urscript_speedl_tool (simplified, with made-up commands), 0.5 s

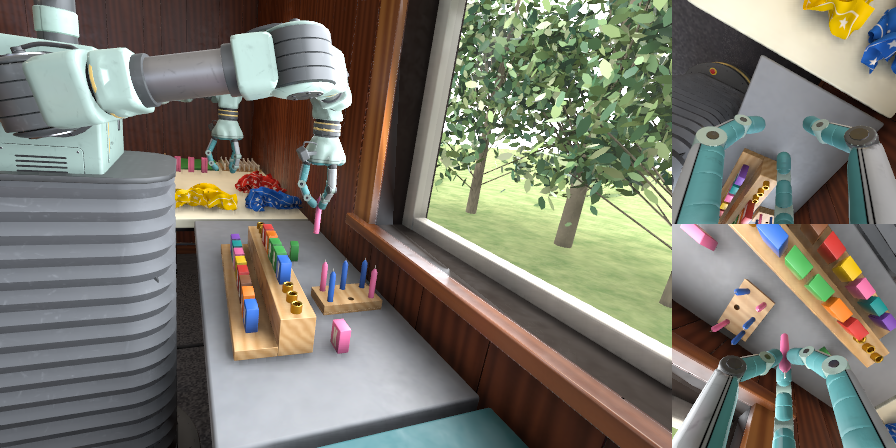R -14 212 858, 0 100 -1, -52 1 85, 8, tips 0 -11 146, 11 6 146, -11 6 146. L -332 224 1246, 0 100 0, 20 0 98, 49, tips 0 33 146, 28 -17 147, -28 -17 147. Base. Camera 427, 3 29 96, 99 -11 0

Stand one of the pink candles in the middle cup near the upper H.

right: speedl(in_tool([0.051, 0.225, 0.003, 0.00, 0.00, -0.30]), a=5)
right: rq_move(255)
right: set_thumb([0.000, 0.000, 0.000])
right: set_index([0.000, 0.000, 0.000])
right: set_middle([0.000, 0.000, 0.000])
left: speedl(in_tool([0.000, 0.000, 0.000, 0.00, 0.00, 0.00]), a=5)
left: rq_move(165)
left: set_thumb([0.000, 0.000, 0.000])
left: set_index([0.000, 0.000, 0.000])
left: set_middle([0.000, 0.000, 0.000])
set_base([0.000, 0.000, 0.000])
